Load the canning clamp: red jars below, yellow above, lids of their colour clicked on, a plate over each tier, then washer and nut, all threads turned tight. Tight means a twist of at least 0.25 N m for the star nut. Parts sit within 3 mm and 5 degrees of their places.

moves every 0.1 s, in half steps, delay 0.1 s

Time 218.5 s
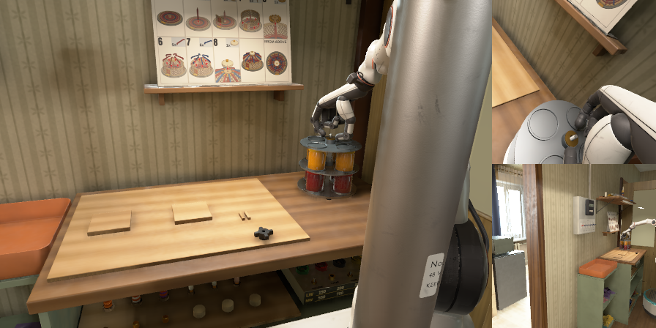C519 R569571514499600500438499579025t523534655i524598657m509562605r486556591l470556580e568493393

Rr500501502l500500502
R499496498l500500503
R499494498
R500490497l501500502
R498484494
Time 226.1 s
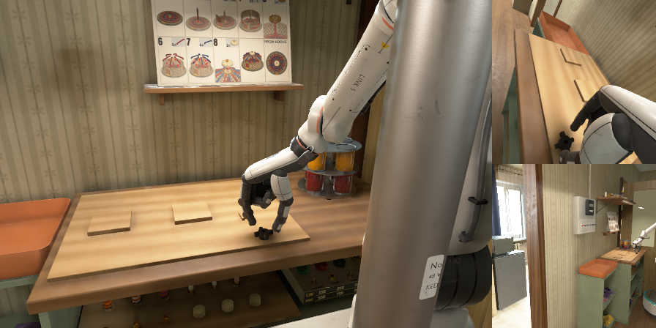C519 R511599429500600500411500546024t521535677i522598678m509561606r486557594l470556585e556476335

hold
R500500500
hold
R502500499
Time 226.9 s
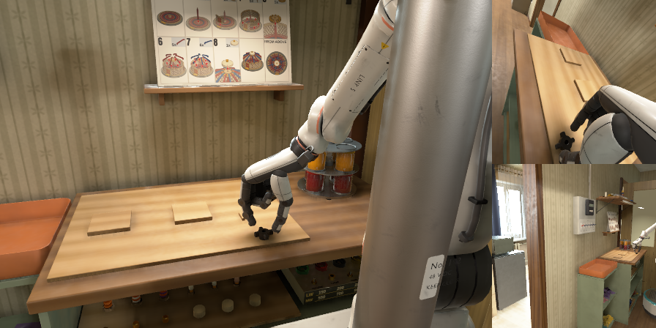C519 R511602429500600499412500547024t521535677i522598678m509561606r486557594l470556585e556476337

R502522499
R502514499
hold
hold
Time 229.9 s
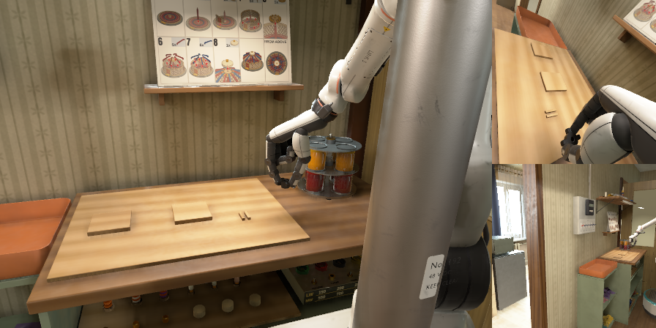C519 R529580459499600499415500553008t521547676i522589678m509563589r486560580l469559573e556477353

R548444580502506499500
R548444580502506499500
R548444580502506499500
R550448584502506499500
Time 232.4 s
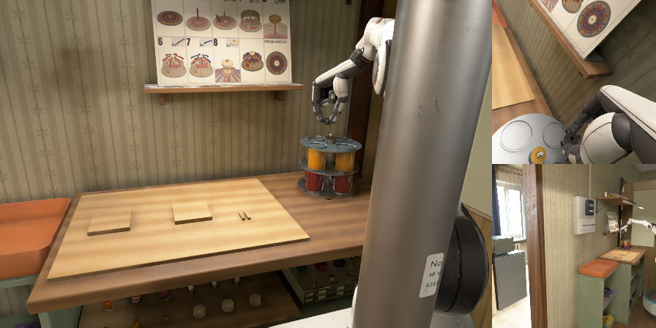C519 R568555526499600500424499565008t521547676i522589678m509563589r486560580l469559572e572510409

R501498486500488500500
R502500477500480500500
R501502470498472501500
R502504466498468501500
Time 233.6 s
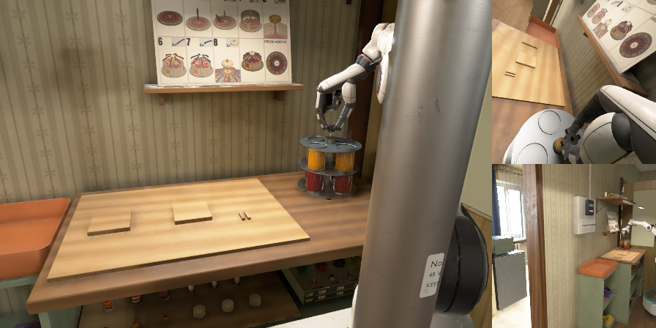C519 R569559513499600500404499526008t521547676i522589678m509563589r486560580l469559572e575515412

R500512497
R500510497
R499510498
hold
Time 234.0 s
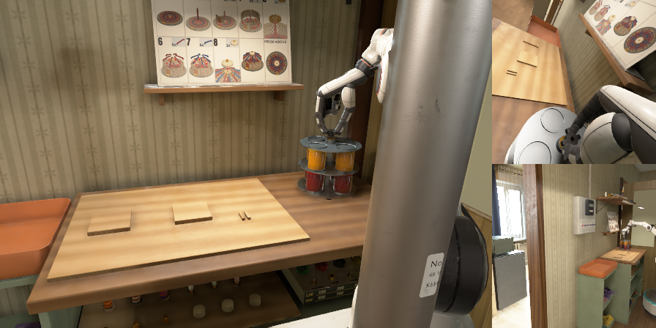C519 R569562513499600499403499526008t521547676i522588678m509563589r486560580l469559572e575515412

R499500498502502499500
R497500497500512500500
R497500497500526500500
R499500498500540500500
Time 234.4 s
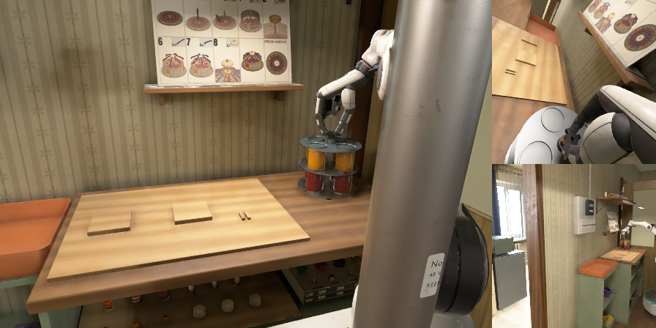C519 R569563513499600499405499532008t521547676i522588678m509563589r486560580l469559572e574509408

R499500498502554499500
R499500498502558499500
R499500498502558499500
R499500498502558499500
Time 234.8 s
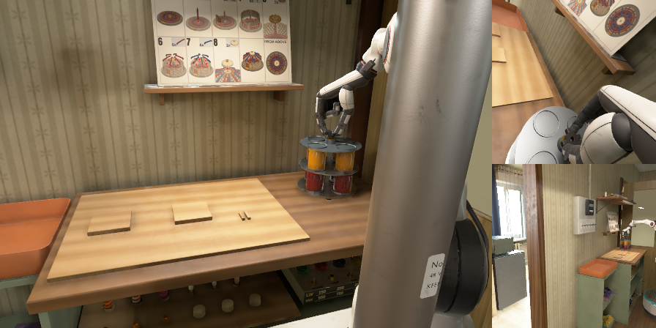C519 R569563513499600498421500562008t521547676i522588678m509563589r486560580l469559572e571499399

R499500498503560497500
R499500498503560497500
R499500498503558497500t506535486m500501499r499501499
R499500498502558499500
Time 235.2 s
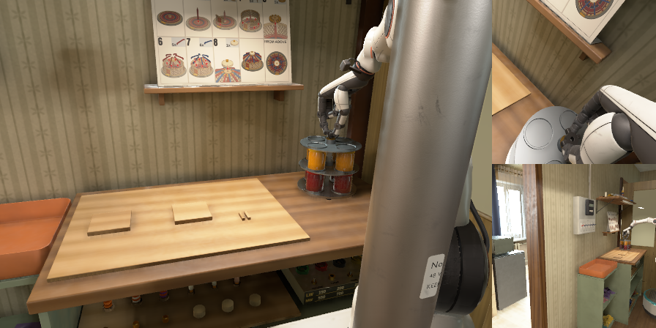C519 R569563513498600499461500592008t521547676i522588678m509563589r486560580l469559572e564487384

R499500498502556499500
R499500498500554497500
R499500498500552497500
R499500498500546497500
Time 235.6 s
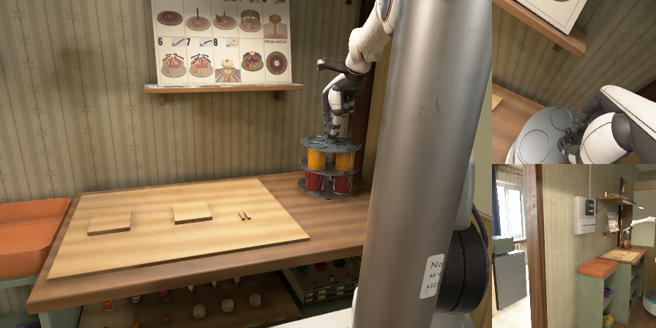C519 R568563513498600499502501600008t522547676i522588678m509564589r485561580l469559572e560484379

R499500498500536497500
R502498499500522497500
R502498499
R502500499499502498500
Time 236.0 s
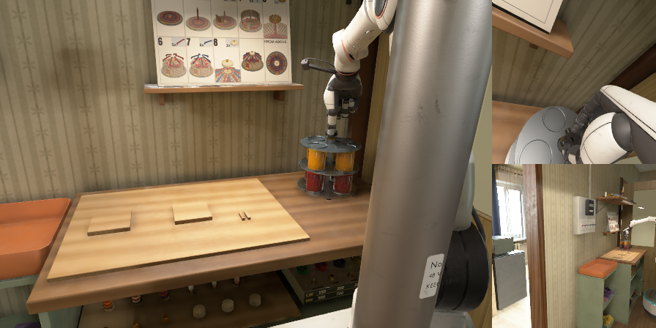C519 R568563513498600500524500597009t522547676i522588678m509564589r485561580l469559572e558484378

hold
Rt504531488i505469488
R502498499t502514496i502486496
Rt500499500i499500500
R502496499i500501500
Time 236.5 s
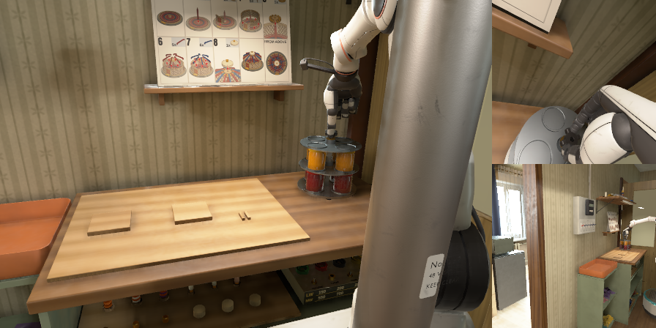C519 R569563513499600499524501597011t522545676i522589678m509564589r485561580l469559572e558484378

Rt500499500i500502500
R502498496t500499500i500502500
R500498494t500497500i500503500
R499496493t499489500i499511500m500498507r501497504l501498505
R498496491t499489500i499511500m500498508r500497509l500498504
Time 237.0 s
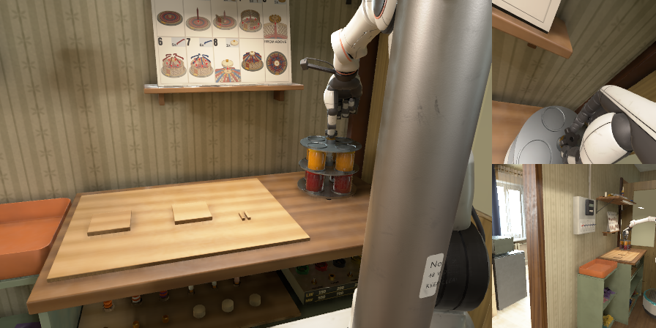C519 R569563513499600499524501597016t522542677i522593678m509564589r485561580l469559573e558484378

R498496489t500492500i499507500m500499508r500499507l501497508
R498496489i499500500m500500509r500499504
R504496489500498500500i500499500m500500508r500500503l500500504
R512498489500496500500i500499500m500499505r500500503l500500503
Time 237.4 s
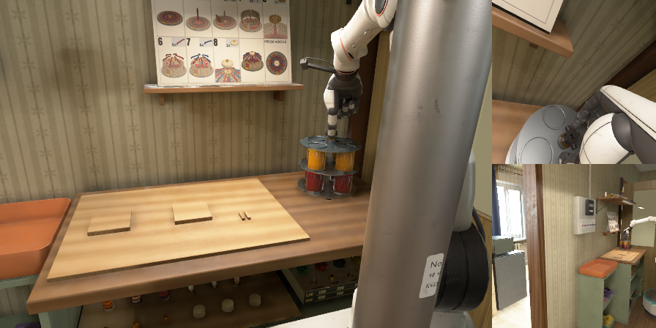C519 R568563511499600499524501597029t521532677i521602678m509562601r486558588l470555581e558483376

R521498484500494500500m500500503r500500503
R524498476500492500500r500500503l501500502
R524498466500492500500l501500502
R515498463500492500500i500498500r500499502l501500501
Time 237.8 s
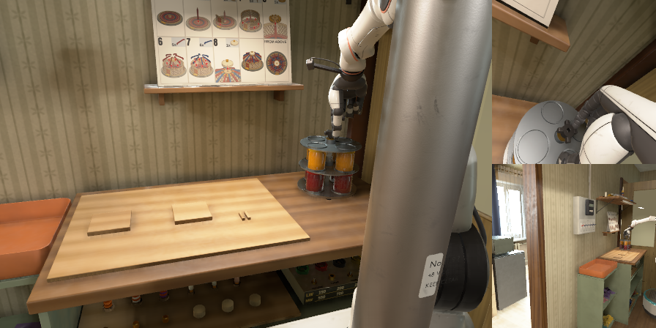C519 R572563507499600500519501598030t521532677i521603678m509562605r486558592l469556584e559481372

R503498463500492500500i500497500
R491498463500492500500i500496499
R481498469500490500500i500495499
R473498475498490501500i500494499
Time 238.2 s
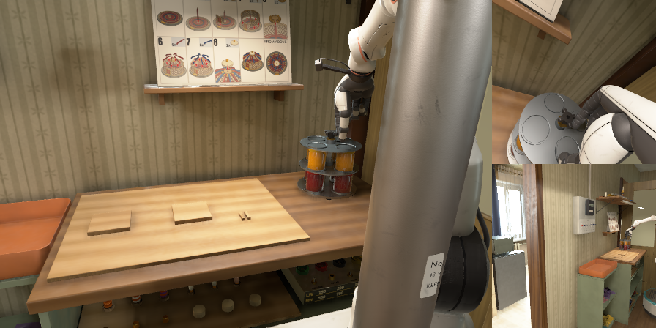C519 R572563500499600500513500599030t521531677i521603678m509562605r486557594l470556585e559479365

R468500488498490501500
R465498496498490501500
R468498506500492500500
R473500518500492500500
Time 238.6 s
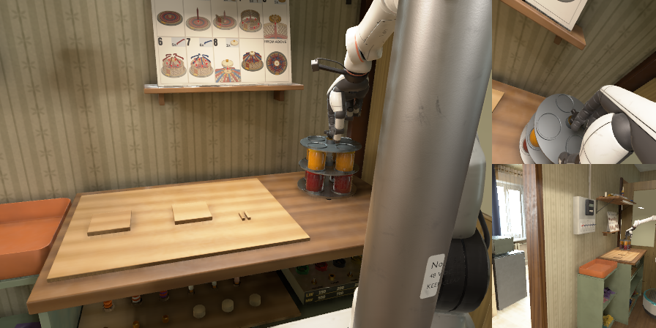C519 R566562498499600500506500600028t521531677i521598677m509562605r486557594l470556585e558479365

R481500527498490501500
R492500533498490501500i500502501
R503500534501490502500i500503501
R513500534501490502500i500504501
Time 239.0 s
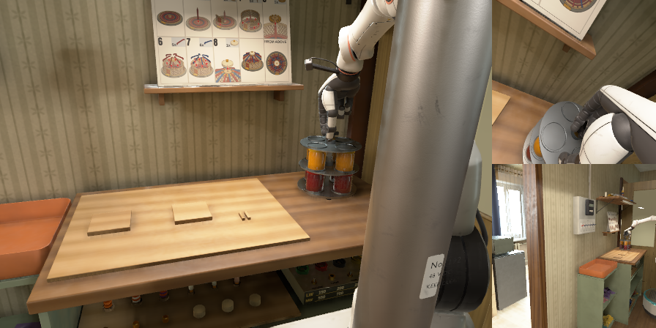C519 R562563504499600499499501600027t521531677i522597678m509562605r486557594l470556585e558481372

R522498528501492502500i500504501
R530498522501492502500i499505501
R537498512502492499500
R541498501502492499500i499504500
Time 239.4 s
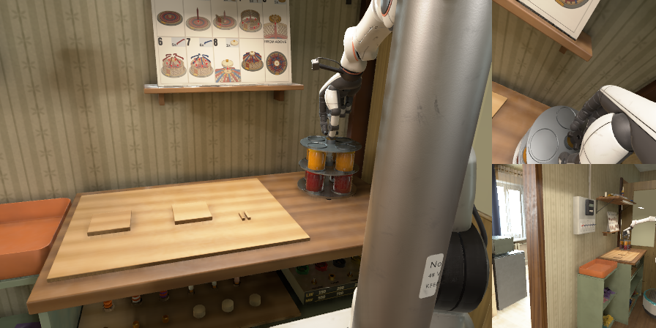C519 R567563510499600499491501600028t521532677i522600679m509562605r486557594l470556585e561484378

R539498490501492502500
R537498481501492502500i499501499
R529498472500492500500
R519498464500490500500i499498499
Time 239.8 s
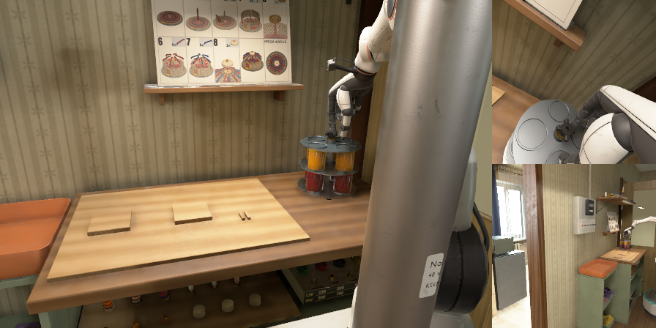C519 R575563509499600500485500599031t521532677i521605678m509562605r486557594l470556585e563484377

R510498462500490500500i500496499
R498500462500492500500i500495500
R487498466499492498500i500494500
R478498472499490498500
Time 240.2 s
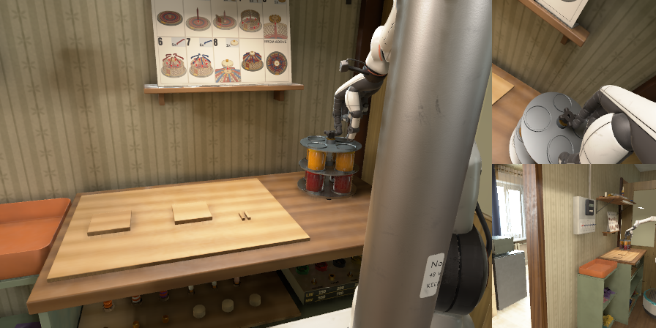C519 R576563501499600500478500598031t521531677i520605678m509562605r486557594l470556585e563481371

R469498482500490500500i501494499
R467500492498490501500
R467500502498490501500i501497500
R468498512498490501500
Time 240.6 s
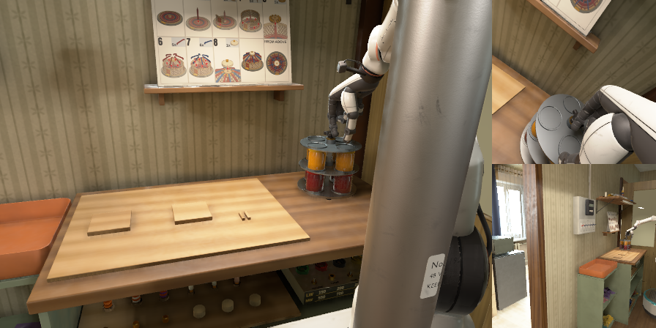C519 R571563498499600500472500596028t521531677i521599677m509562605r486557594l470556585e562481369

R474500522500492500500i500501501
R484500530500492500500i500503500
R491500524500494500500
Ri500505501
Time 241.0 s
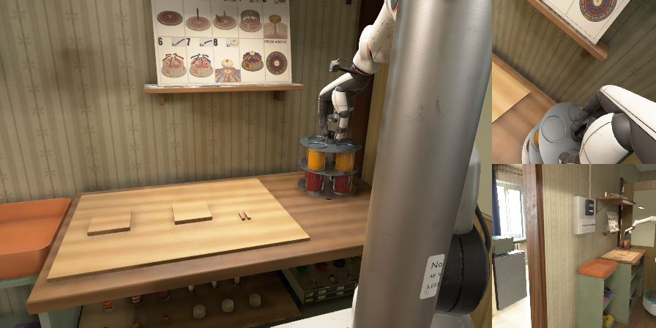C519 R565563504499600499465500594027t522532677i522597677m509562605r486557594l470556585e562483375

Ri499505501
Ri499505501
R502498499i499505500
R504498510500496500500
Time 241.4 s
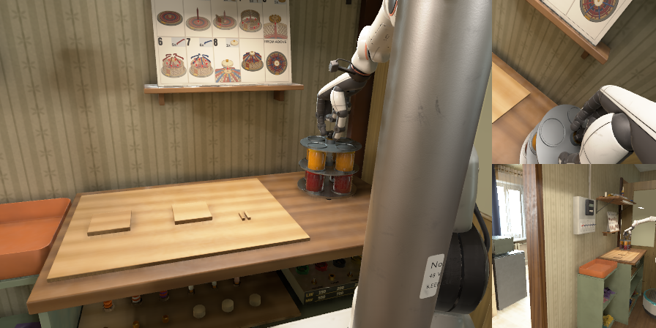C519 R565563504499600499464500593028t522532677i522600678m509562605r486557594l470556585e562483376

R508498525500492500500i499504500
R518500532500492500500
R525500529501492502500
R533498519501490502500i499502501
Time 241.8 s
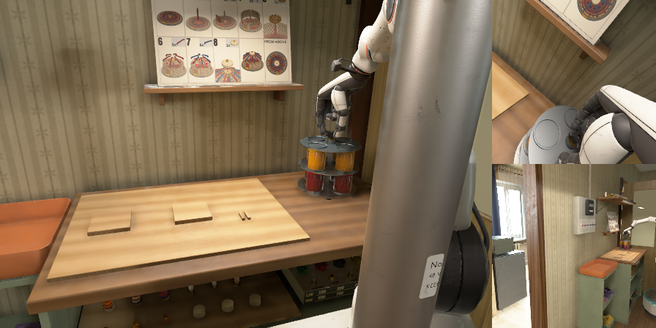C519 R568563510499600499459500591029t522532677i522602678m509562605r486557594l470556585e565487383

R539498508500492500500
R540498497500492500500i499500500
R538498488501492502500
R533498480502492499500i499497499
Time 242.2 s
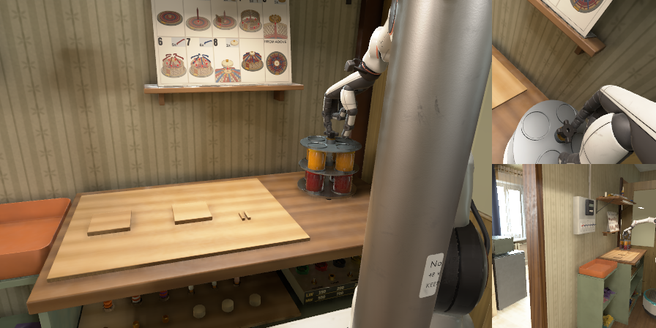C519 R575563511499600499453500588031t522532677i521605679m509562605r486557594l470556585e568489386

R525498471502492499500
R512498465500490500500i500496499
R503498463498490501500i500495499
R493498464497492500500i501495500
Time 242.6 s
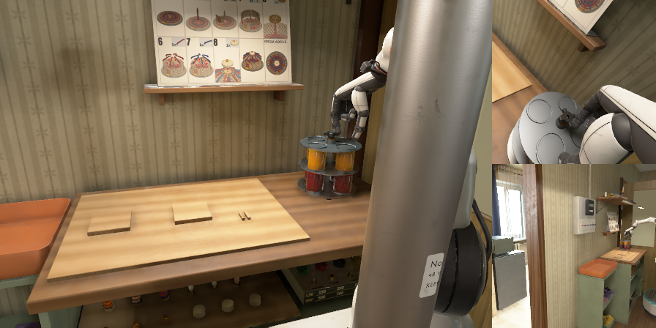C519 R580563507499600500448499585031t521531677i520605678m509562605r486557594l470556585e569488384

R482498468499492498500i501495500
R472498477500490500500i501495500
R467498486498490501500
R465500496498490501500
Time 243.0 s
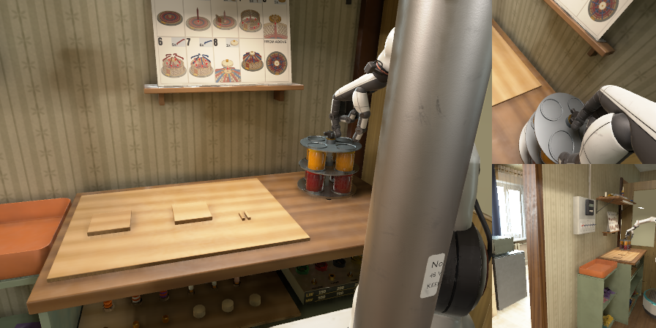C519 R576563500499600500442499581028t521531677i521599678m509562605r486557594l470556585e567485379

R467500508500490500500
R470500518500490500500i500502500
R477500525500490500500i500503500
R488500532500490500500i500505500
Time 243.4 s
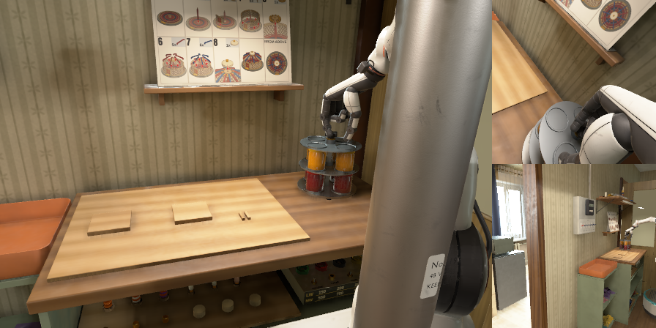C519 R570563502499600500436499577027t521531677i522596678m509562605r486557594l470556585e567486381

R497498537500492500500
R509498537500492500500i499506501
R519498531500490500500
R528500523501492502500i499504501
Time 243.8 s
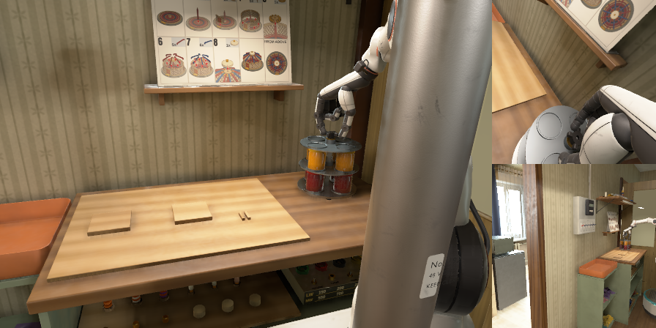C519 R569563511500600499430500572029t522532677i522601678m509562605r486557594l470556585e569494393

R536498517501492502500
R539498506500492500500i499501500
R539498496500492500500i499499500
R535498485500492500500
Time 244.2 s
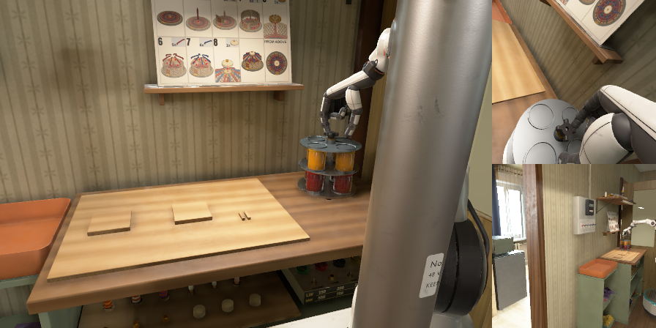C519 R576563514499600499425500567031t522532677i521605679m509562605r486557594l470556585e574499398

R530498477500492500500i500496499
R519498470502490499500i500495499
R508498464500490500500i500494499
R497498463500492500500i500494499
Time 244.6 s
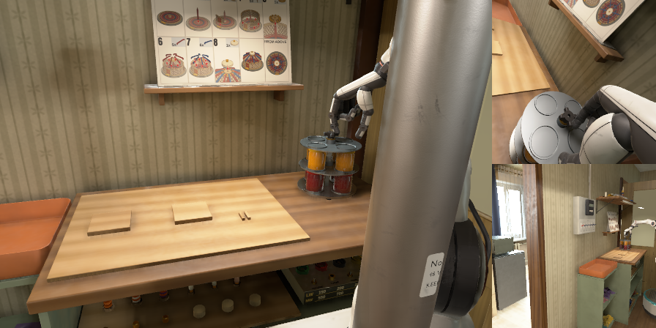C519 R582563509499600500421499561031t521531677i520604678m509562605r486557594l470556585e576497395

R487498466500492500500
R476498473497490500500
R469500479497490500500i501497500
R465500491500490500500i501499500
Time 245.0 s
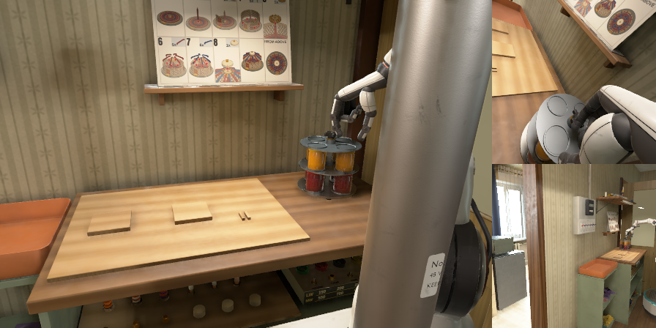C519 R579563503499600500417499556028t521531677i521599677m509562605r486557594l470556585e574494392

R464498502500490500500
R466498513498490501500i500503501
R472500522498490501500
R482500529500490500500i499505501
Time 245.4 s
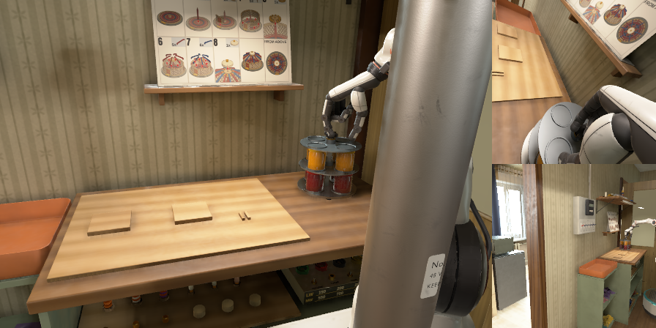C519 R572563504499600500413499550026t522532677i522596677m509562605r486557594l470556585e572496395

R489498533500492500500i499506501
R496498532500494500500i499508501
R504500529502494499500i498508501
R504498517i498509501
